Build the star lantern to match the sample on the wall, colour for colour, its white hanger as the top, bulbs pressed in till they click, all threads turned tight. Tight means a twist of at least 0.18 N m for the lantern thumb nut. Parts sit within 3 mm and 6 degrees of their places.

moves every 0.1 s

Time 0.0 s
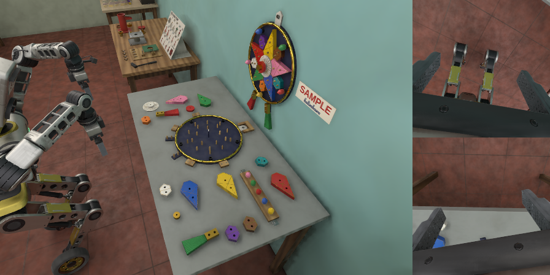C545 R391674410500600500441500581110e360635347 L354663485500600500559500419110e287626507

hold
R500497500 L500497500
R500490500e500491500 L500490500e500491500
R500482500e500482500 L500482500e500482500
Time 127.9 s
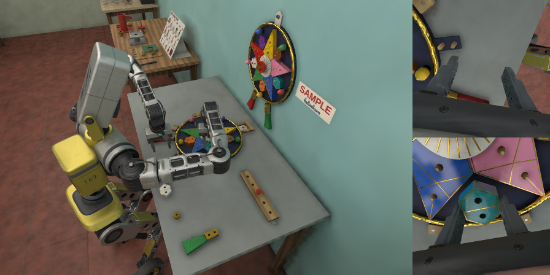C545 R503717449501599484600500507047e510666386 L445707437500600500406500466062e409632496

R500505499
R500505499
R500505500
R500505500
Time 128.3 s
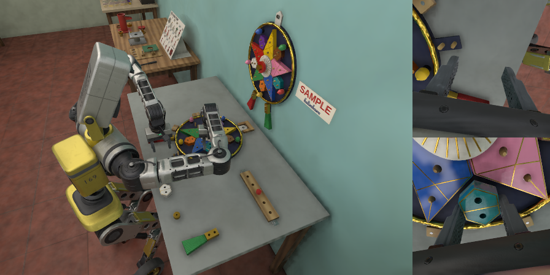C545 R503719449501599484600500507047e510667386 L445707437500600500406500466062e409632496

R500505500
R500505500
R500505500
R500505500
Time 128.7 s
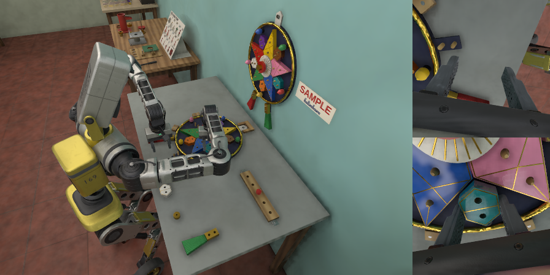C545 R503722449501599484600500507047e510668386 L445707437500600500406500466062e409632496

R500505500
R500505500
R500505500
R500505500
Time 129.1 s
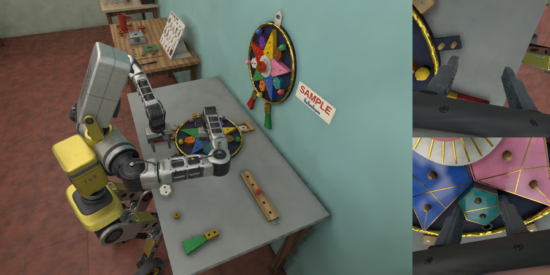C545 R503724449501599484600500507047e510669386 L445707437500600500406500466062e409632496

R500505500
R500503501
R500501501
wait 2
R500501500500500500510
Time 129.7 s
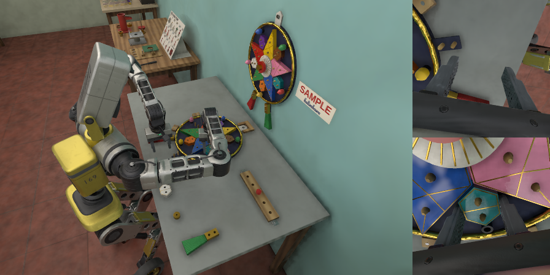C545 R503725449501599484600500507047e510670386 L445707437500600500406500466062e409632496

hold
hold
hold
R500493500 L500500500500499500500
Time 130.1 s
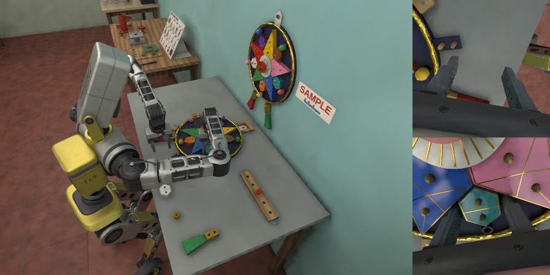C545 R503725449501599484600500507057e510670386 L445707437500600500406500466062e409632496

R500476500 L498500501500496500500
R501464503501502500500 L496500503500491500500
R502466509504506500500 L494499506500484500500
R505473519508513500500 L492499508499479500500
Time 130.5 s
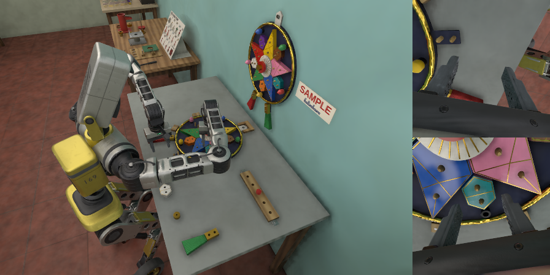C545 R503713451501599487600500503057e510665387 L444707438500600500412500453062e408631497

R508480532513523499500 L490500508499477500500
R511486542517531497500 L490500509500476500500e488491503
R514491547519534494500 L491500509500476500500e488489502
R515495546518533492500 L491500508500478500500
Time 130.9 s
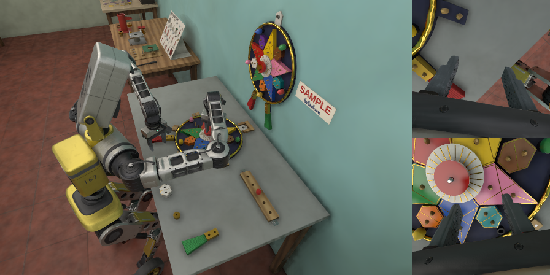C545 R508706468504599510592500462057e508663391 L440707442500600500434500425062e402628499

R514498540516529491500 L492500507500481501500
R511500529512522492500 L494500506500485501500
R507500516506512495500 L497500503500492500500
R503500507503505497500 L499500501500497500500
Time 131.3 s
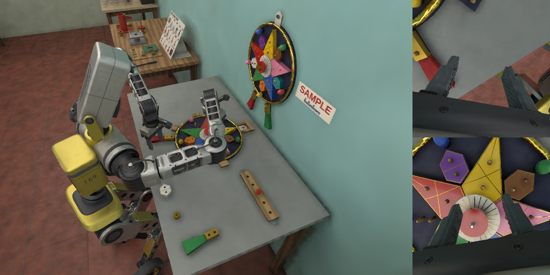C545 R512706480519596522575500434057e506663397 L437707444500600499451499413062e399626500

hold
R500500500500500500500
hold
hold
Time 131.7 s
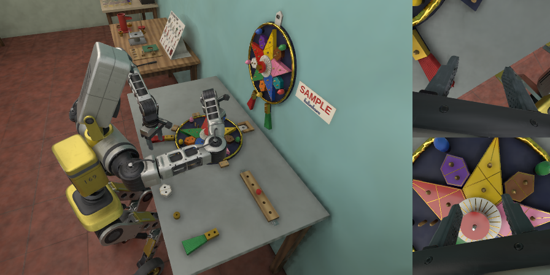C545 R512706481521595523574500433057e506663397 L437707444500600499452499412062e399626500

B498500497
B492500485
B485500469
B481501461
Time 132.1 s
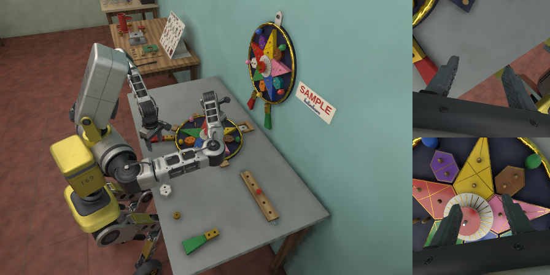C545 R513706473522595522571500430057e504663390 L436707440500600499448499415062e401626498

R500500499 B484501467
B492500483
B505500497
B518500502
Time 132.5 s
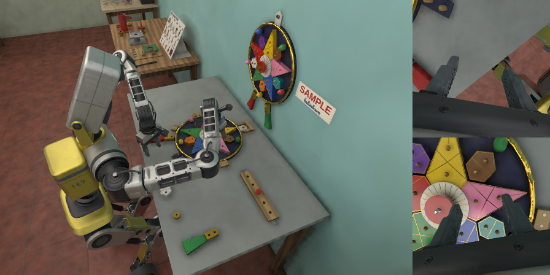C545 R515705463523595521567500425057e500663380 L436706434500600500443500418062e405626494

B524500501
R501501501 B518500500
B506500496
B499500486
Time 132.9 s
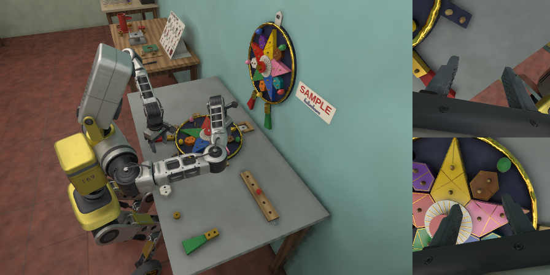C545 R521706467523595520566500425057e506663384 L442707439500600499443499418062e411626499

B498500473
R501501499 B499500461
R501501499 B500500450
B500500441
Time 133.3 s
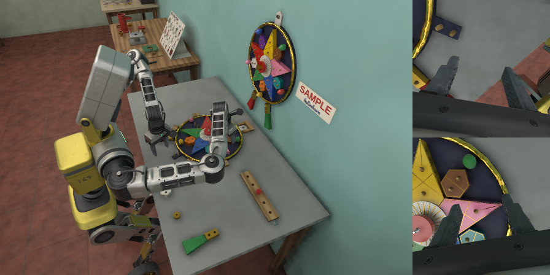C545 R527706452525595518558500418057e503663371 L445707433500600499434499425062e421626496

R501500499 B500500433
B500500428
L500500499 B500500425
B500500425
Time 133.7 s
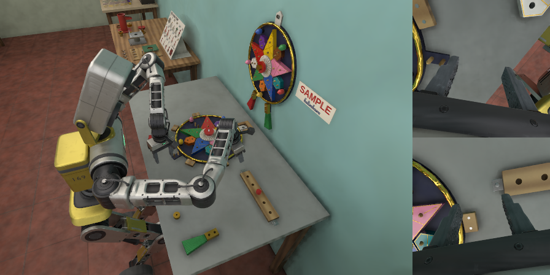C545 R535706421528595512539500408057e494663348 L451707420499600500420499441062e440626487

B500500427
B500500432
B500500439
B500500447
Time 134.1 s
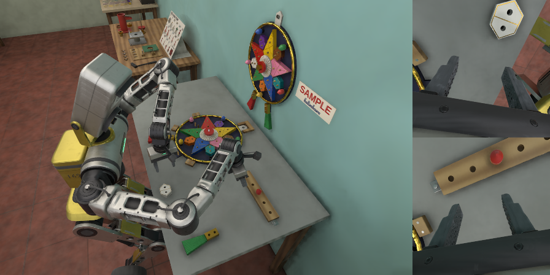C545 R536706391530595506519500402057e480663327 L453707407499600500409499459062e457626474

B500500457
R500500501 L500500501 B500500469
B500500483
R500500502
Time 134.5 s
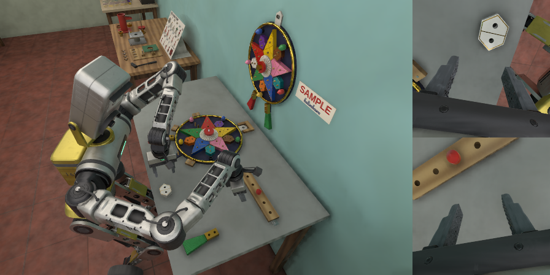C545 R534706377531595503509500400057e473663319 L454707401499600500405499468062e464626467

hold
hold
hold
R503500502500499500478 L502500510
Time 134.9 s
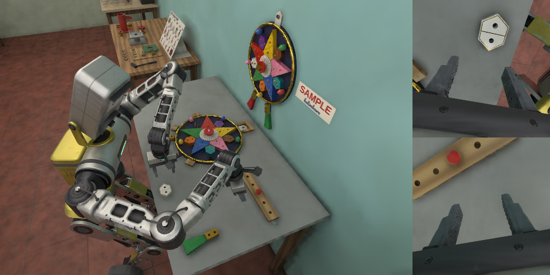C545 R534706377531595503509500400057e473663319 L454707401499600500405499468062e464626468

R508500504500497500500 L504500523500500499500
R514500508500494500500 L507500541
R520500510500493500500 L509499557500499500500e480508561
R523500512500492500500 L512500566e470513571
